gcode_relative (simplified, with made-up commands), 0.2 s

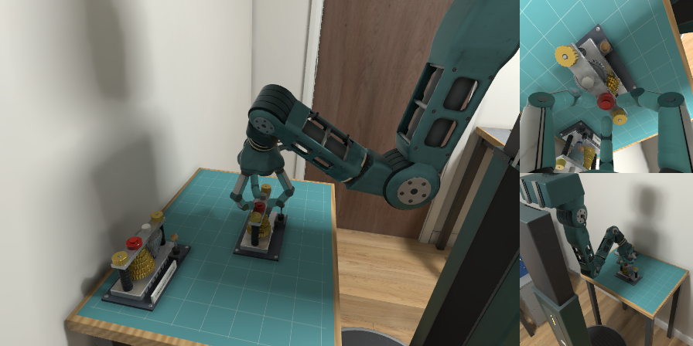R 388 -29 100, 0 1 -100, -42 91 1, 34, tips 0 -26 136, 22 12 136, -22 13 136. Base. Camera 290 498 461, 16 -87 -47, -98 -20 3

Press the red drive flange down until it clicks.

G91 G1 X-0.1 Y-1.1 Z15.3 A-0.3 B-0.3 C0.0 S34.4
M100 (index) 1.0 -0.3 0.1
